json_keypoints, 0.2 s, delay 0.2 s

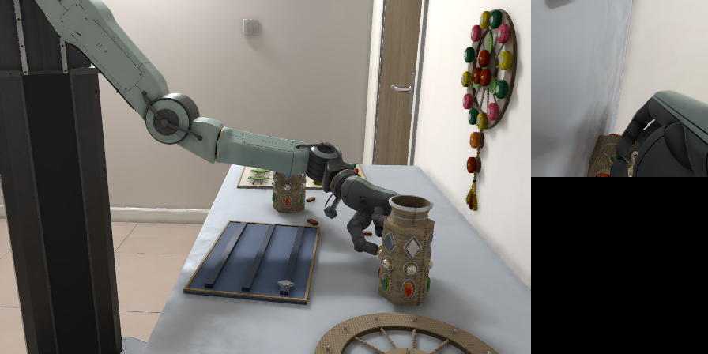R 678 422 44, 66 -59 -45, 70 71 8, 2, tips 22 41 128, 24 69 132, 8 54 75, -14 51 67. Camera 1261 -188 431, -82 50 -29, 52 85 1
{"arm": {"points": [597.9, 493.1, 97.9, 670.1, 414.0, 42.7, 685.2, 429.5, 44.5], "thumb": [22.0, 40.8, 128.4], "index": [24.4, 69.1, 131.5], "middle": [8.4, 54.2, 75.3], "ring": [-13.6, 51.3, 67.2]}}

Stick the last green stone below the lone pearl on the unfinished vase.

{"arm": {"points": [610.8, 504.7, 80.0, 694.3, 428.9, 37.7, 706.5, 445.1, 37.6], "thumb": [22.7, 47.2, 125.2], "index": [25.4, 63.7, 127.8], "middle": [8.4, 53.4, 75.9], "ring": [-13.5, 50.5, 67.8]}}
